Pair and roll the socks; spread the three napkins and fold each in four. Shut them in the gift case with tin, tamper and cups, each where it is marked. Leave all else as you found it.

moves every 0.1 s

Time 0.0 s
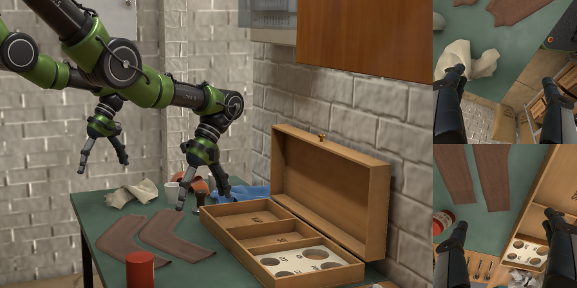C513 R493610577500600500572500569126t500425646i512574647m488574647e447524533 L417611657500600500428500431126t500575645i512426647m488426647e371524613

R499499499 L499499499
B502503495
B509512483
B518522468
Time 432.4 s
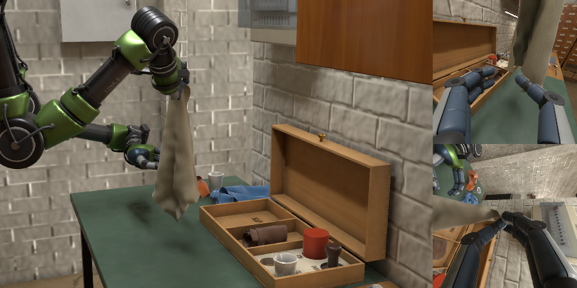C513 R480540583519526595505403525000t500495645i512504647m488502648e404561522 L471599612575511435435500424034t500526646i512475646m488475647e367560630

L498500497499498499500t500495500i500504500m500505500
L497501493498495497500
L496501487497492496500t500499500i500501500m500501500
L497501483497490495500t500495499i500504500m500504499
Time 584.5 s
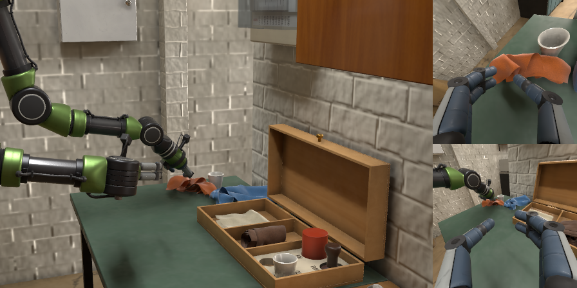C513 R458594586540521589591500459034t500474645i512525647m488525646e372559507 L471626696510559580580544458028t500523645i512478647m488478647e376560625

L495515505
L495515505
L495515505
L495514505
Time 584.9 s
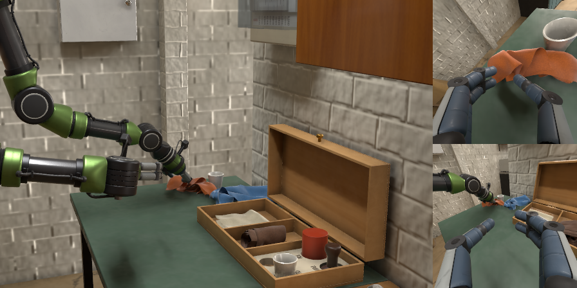C513 R458594586540521589591500459034t500474645i512525647m488525646e372559507 L470632698510559580580544458028t500523645i512478647m488478647e377560626

L496513505
L496511504
L498509507
L499508509
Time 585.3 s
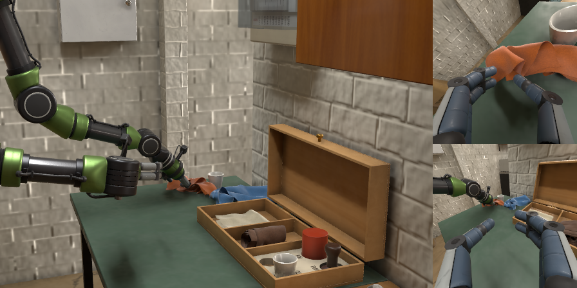C513 R458594586540521589591500459034t500474645i512525647m488525646e372559507 L469636700510559580580544458028t500523645i512478647m488478647e379559627

L500507511
L500505511
L500502510
L499501509
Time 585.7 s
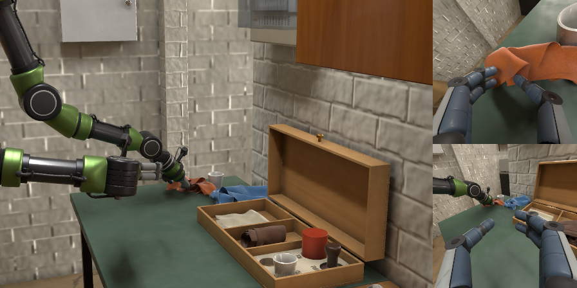C513 R458594586540521589591500459034t500474645i512525647m488525646e372559507 L469638703510559580580544458028t500523645i512478647m488478647e382558630

L499499509
L499499508
L500499507
L500499506
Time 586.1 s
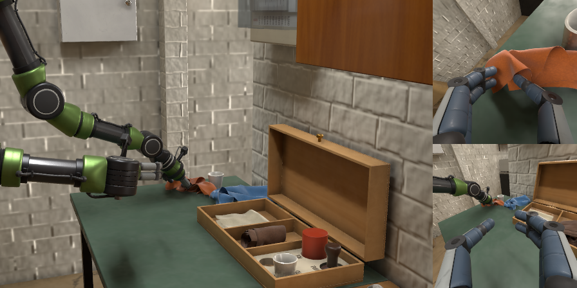C513 R458594586540521589591500459034t500474645i512525647m488525646e372559507 L469638706510559580580544458028t500523645i512478647m488478647e383557631

hold
L499499502
hold
hold
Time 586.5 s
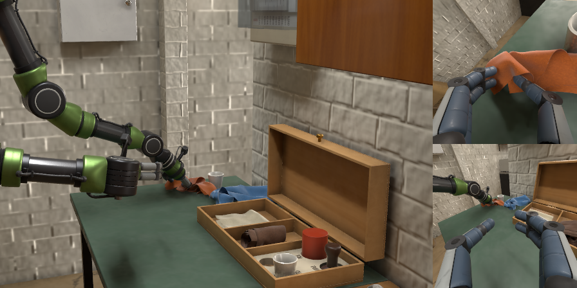C513 R458594586540521589591500459034t500474645i512525647m488525646e372559507 L469638708510559580580544458028t500523645i512478647m488478647e383557632

hold
Lt500495500i500506500m500505500
L499499499
Lm500505500
Lt500495500i500506500m500505500
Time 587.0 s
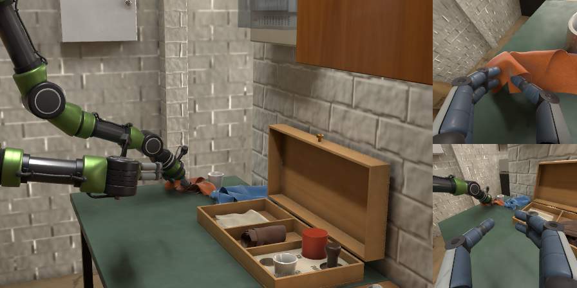C513 R458594586540521589591500459034t500474645i512525647m488525646e372559507 L469638707510559580580544458018t500519645i512484647m488483647e383557632

Lt500495500i500506500m500505500
Lt500495500i500506500m500505500
Lt500495500i500506500m500505500
Lt500495500i500506500m500505500
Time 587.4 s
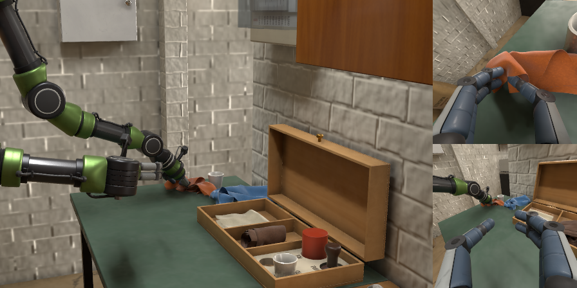C513 R458594586540521589591500459034t500474645i512525647m488525646e372559507 L469638707510559580580544458006t500513645i512490647m488488647e383557632

Lt500495500i500506500m500505500
Lt500495500i500506500m500505500
Lt500495500i500506500m500506500
Lt500495500i500506499m500506500
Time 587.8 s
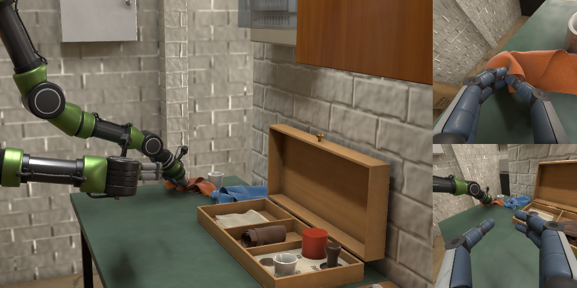C513 R458594586540521589591500459034t500474645i512525647m488525646e372559507 L469638707510559580580544458000t500508646i512495648m488494647e383557632

L499498500t500495500m500506500
Lt500493499
Lt500489495i500511495m500507496
Lt500480489i500519491m500514492
Lt500473483i500525486m500520488
L498499500t500474484i500524487m500518490
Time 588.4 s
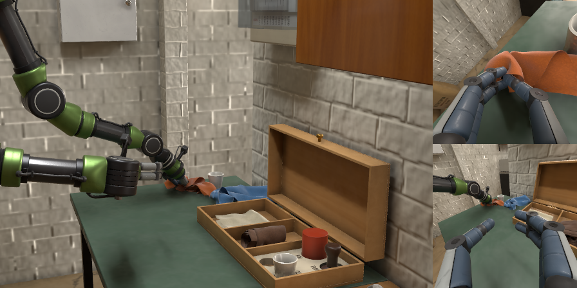C513 R458594586540521589591500459034t500474645i512525647m488525646e372559507 L469638708510559580580544458000t500505646i512494648m488501645e383557632

hold
Lt500476485
hold
hold
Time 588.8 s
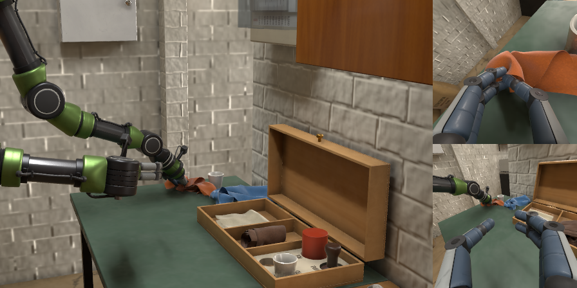C513 R458594586540521589591500459034t500474645i512525647m488525646e372559507 L469638708510559580580544458000t500504645i512494649m488501645e383557632

hold
hold
L499496499
L499494499
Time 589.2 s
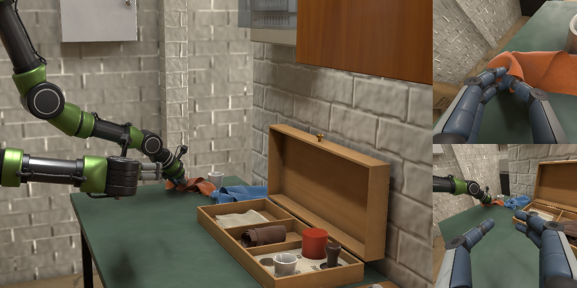C513 R458594586540521589591500459034t500474645i512525647m488525646e372559507 L469637708510559580580544458000t500504645i512494649m488501645e383558632

L499491499
L498489499500501500500
L498485498499502501500
L497483497499502502500
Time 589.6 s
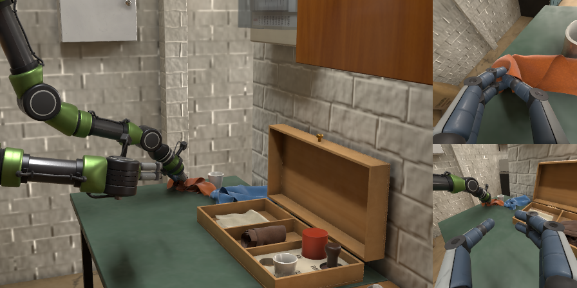C513 R458594586540521589591500459034t500474645i512525647m488525646e372559507 L468634707510560580579544457000t500504645i512494649m488501645e380558630

L497480496499503503500
L496477496499503503500
L496475495498504504500
L495475494498506504500
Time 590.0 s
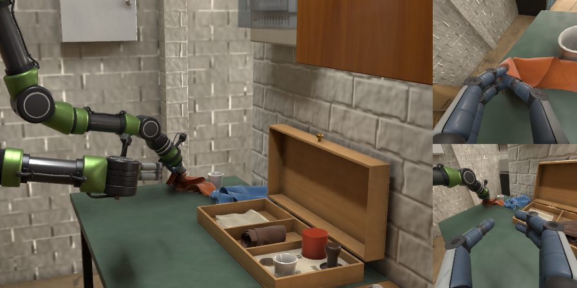C513 R458594586540521589591500459034t500474645i512525647m488525646e372559507 L467626706511561578575546453000t500504645i512494649m488501645e377559628

L495476493498508505500
L495476492498510505500
L495477491499511506500
L495477490499512506500
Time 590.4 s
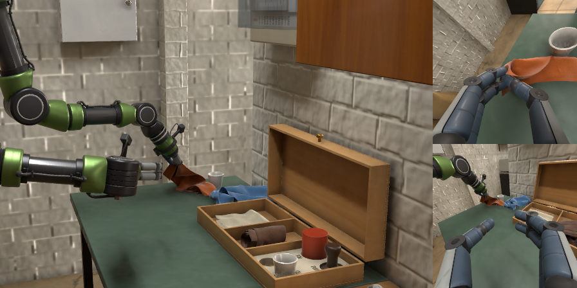C513 R458594586540521589591500459034t500474645i512525647m488525646e372559507 L466618703516564575566550444000t500504645i512494649m488501645e373560626

L495479489499513506500
L495480489499513506500
L496481489500513505500
L496481489501513505500
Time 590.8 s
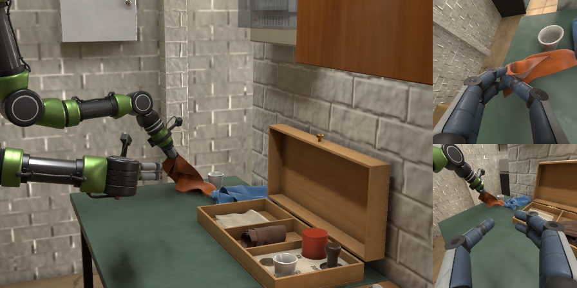C513 R458594586540521589591500459034t500474645i512525647m488525646e372559507 L465612699524565572553553434000t500504645i512494649m488501645e370561625

L496482489501514505500
L496481489501514505500
L496481489501514505500
L496482488501513505500
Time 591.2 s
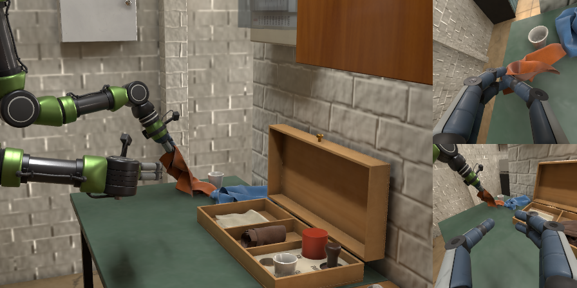C513 R458594586540521589591500459034t500474645i512525647m488525646e372559507 L464606696531566568538557427000t500504645i512495649m488501645e367561624

L496482488502513504500
L496481488502514504500
L496481487502514504500
L496480487503514504500
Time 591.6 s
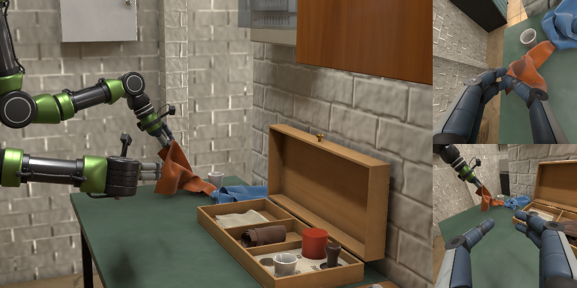C513 R458594586540521589591500459034t500474645i512525647m488525646e372559507 L463600691539566564523560423000t500504645i512495649m488501645e366562622

L496480486503513504500
L497480486503513504500
L497480486503514504500
L497480486504514504500
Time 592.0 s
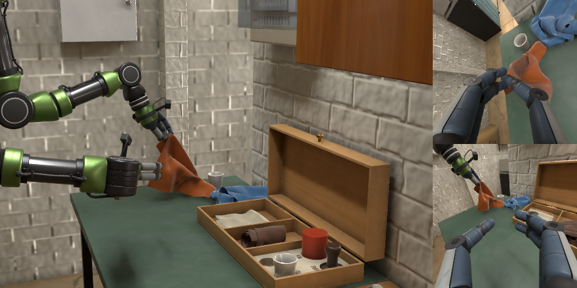C513 R458594586540521589591500459034t500474645i512525647m488525646e372559507 L462593687546566559508564423000t500504645i512494649m488501645e364562621

L496481486504514503500
L497481485504513503500
L497481485505513503500
L497481484505513503500
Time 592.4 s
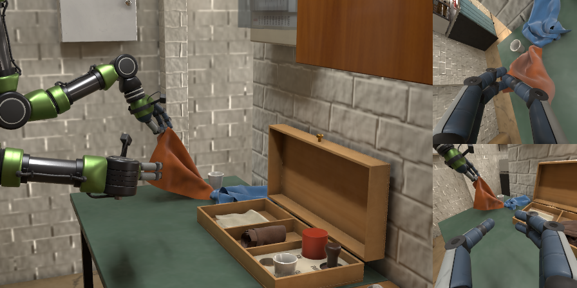C513 R458594586540521589591500459034t500474645i512525647m488525646e372559507 L462587682553565555494568427000t500504645i512494649m488501645e363562620

L497481484505514502500
L497481484505514502500
L497481484506513502500
L498482483506513502500
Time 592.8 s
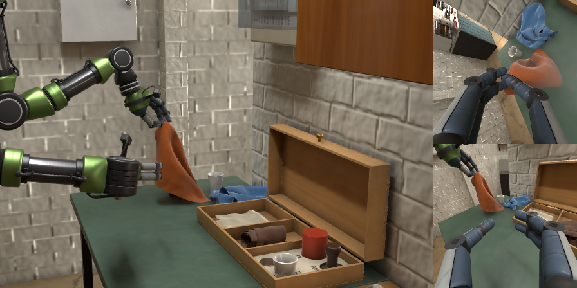C513 R458594586540521589591500459034t500474645i512525647m488525646e372559507 L461581676559563550481572433000t500504645i512494649m488501645e361562619

L498483484506512501500
L498485486505511501500
L498487488504509501500
L498489489504507501500
